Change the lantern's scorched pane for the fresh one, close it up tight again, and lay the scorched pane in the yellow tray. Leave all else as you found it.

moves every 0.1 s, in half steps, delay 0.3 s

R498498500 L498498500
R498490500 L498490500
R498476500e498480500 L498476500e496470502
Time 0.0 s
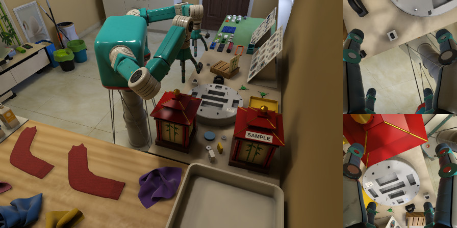C542 R510636475500600500497500600126t500427623i572500623m500572623r428500623e473616423 L531652563500600500502500400126t500573623i573500623m500427623r427500623e515616631

R498460502e498462500 L498458500e494448504
R496448502e498452500 L496446500e492438504
R496446500e500454502 L498446500e494440502
R500446500e500454502 L500446500e494442502
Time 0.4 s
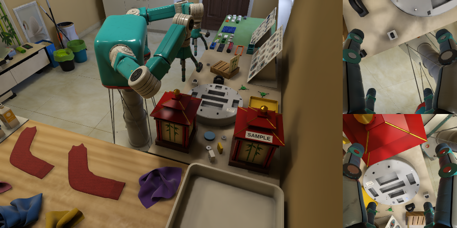C542 R510633475500600500497500600126t500427623i572500623m500572623r428500623e473615423 L531649563500600500502500400126t500573623i573500623m500427623r427500623e514614631

R500452500e498456502 L500454500e494448502
R498466500e496466500 L498466500e496458502
R498482500e496478498 L498482500e498474504
hold
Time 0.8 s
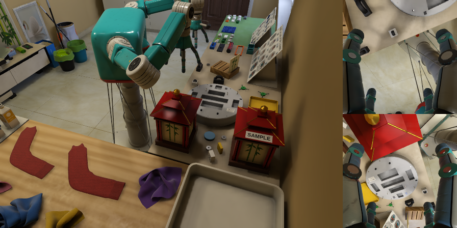C542 R510622475500600500497500600126t500427623i572500623m500572623r428500623e473604424 L531638563499600500502500400126t500573623i573500623m500427623r427500623e513601631

hold
hold
hold
R508502508500496500500t500503500i497500500m500497500r503500500e508496504 L500494498500518500500t500497500i496500500m500504500r504500500
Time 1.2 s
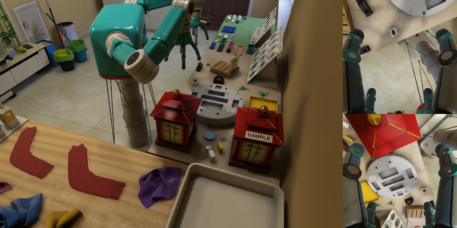C542 R510619475499600500497500600126t500427623i572500623m500572623r428500623e473599423 L531635563499600500502500400126t500573623i573500623m500427623r427500623e512594632

R523512521500490500500t500512500i489500500m500489500r511500500e521496511 L504494494500542500500t500488500i488500500m500512500r512500500
R546524539500480498500i488500500m500488500r512500500e541494524 L509494488500570500500t500488500i488500500m500512500r512500500
R563536555500474498500t500510499i489500499m500489499r511500499e556494535 L513492485500594500500t500490500i489500500m500511500r511500500e497492484
R571540562500470500500t500507499i490500499m500490499r510500499e562492543 L513492483500606498500t500493500i489500500m500511500r511500500e497484480
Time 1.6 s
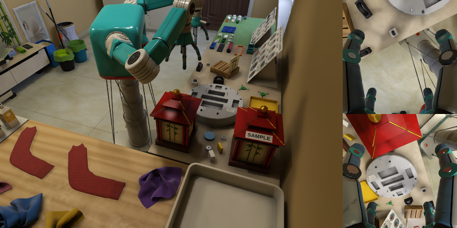C542 R511620476499600500495500600126t500429623i571500624m500571624r429500624e473599424 L531635563499600500493500400126t500571623i570500623m500430623r430500623e512595632

R569540562500470498500t500506500i489500500m500489500r511500500e558490545 L513492483500612498500t500494500i489500500m500511500r511500500e497492478
R550528545500478498500t500505500i488500500m500488500r512500500e542494536 L513490483500612500500t500495500i489500500m500511500r511500500
R529516528500486498500t500505500i488500500m500488500r512500500 L513490483500610500500t500495500i489500500m500511500r511500500
R511504513t500507500i488500500m500488500r512500500 L511490483500610498500t500493500i489500500m500511500r511500500
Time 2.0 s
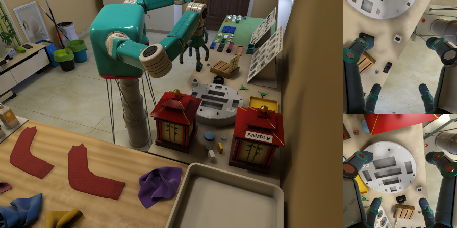C542 R526629488499600500475500597100t500443623i556500623m500556623r444500623e485598431 L534634559500600500430500429100t500557624i556500624m500444624r444500624e512593628

R502500502t500508500i488500500m500488500r512500500 L511492483500612500500t500492500i488500500m500512500r512500500
Rt500509500i489500500m500489500r511500500 L513492483500610500500t500491500i488500500m500512500r512500500
Rt500509500i495500500m500495500r505500500 L513492483500606498500t500491500i488500500m500512500r512500500
Rt500511500i495500500m500495500r505500500 L509492486500582498500t500490500i494500500m500506500r506500500
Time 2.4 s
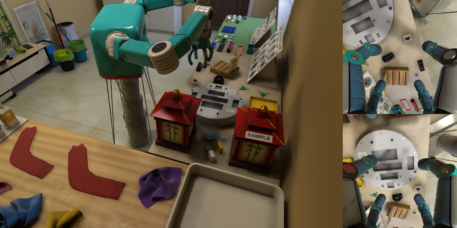C542 R532633493500600500467500594079t500450623i542500623m500542623r458500623e491598436 L537633556500600500400500504080t500550624i543500624m500457624r457500624e512594623

Rt500503500i498500500m500498500r502500500 L504494492500554500500t500488500i495500500m500505500r505500500
Rt500512498i480500494m500480494r520500494 L502494496500528500500t500495499i492500498m500508498r508500498
Rt500503500i499500500m500499500r501500500 Lt500481493i471500487m500529487r529500487
Rt500504501 Lt500496499i497500499m500503499r503500499
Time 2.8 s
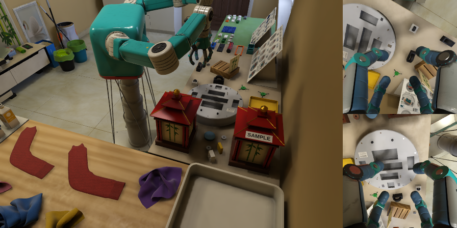C542 R532633493500600500467500594060t500461623i534500623m500534623r466500623e491598436 L540632552500600500425500567057t500539624i532500624m500468624r468500624e511594617

Rt500500501 Lt500483495i483500492m500517492r517500492
Lt500505503i515500505m500485505r485500505
Li513500504m500487504r487500504
R498494500 L496496502
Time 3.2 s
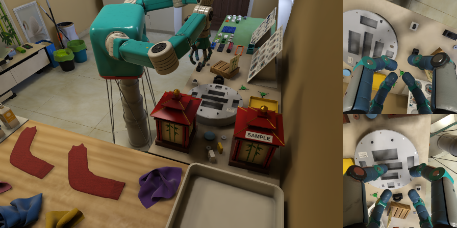C542 R532633493500600500467500594051t500466623i530500623m500530623r470500623e491598436 L540632552500600500431500572029t500526621i516500619m500484619r484500619e511594617

R496492500 L496494502
hold
hold
hold
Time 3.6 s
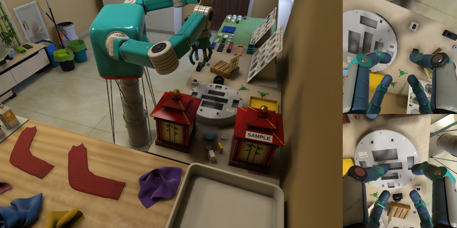C542 R532632493500600500467500594052t500467623i532500623m500532623r468500623e491598436 L540632552500600500431500572044t500529623i528500623m500472623r472500623e511594617

B499500498
B497500493
B494500483
B490500473
L494494498 B486499464
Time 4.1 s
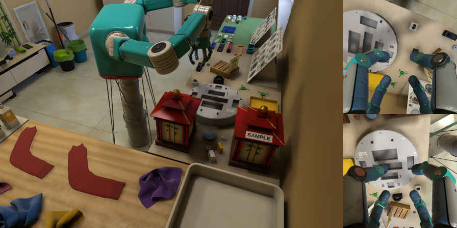C542 R531632493500600500467500594052t500467623i532500623m500532623r467500623e491597436 L540632552500600500431500572046t500530623i530500623m500470623r470500623e511594617

L494496498 B482498455
R496496500 L498498498500502500500 B479497445
B477497434
R498498498 B474496422
